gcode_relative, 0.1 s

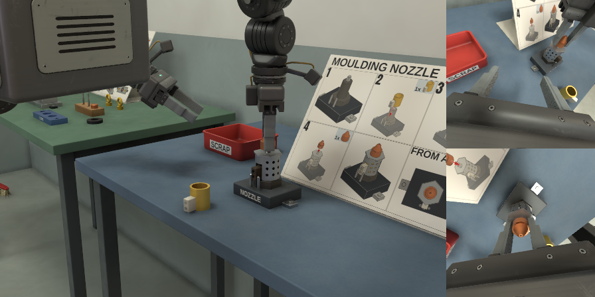R 526 -59 115, 0 0 -100, -75 -66 0, 28. L 524 144 148, 46 -67 -58, -82 -57 1, 78. Base. Camera -269 -645 395, 72 64 -28, 66 -75 -1

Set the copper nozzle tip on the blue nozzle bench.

T1 G91 G1 X0.1 Y0.2 Z2.0 A-0.5 B-0.2 C2.1 S0.1
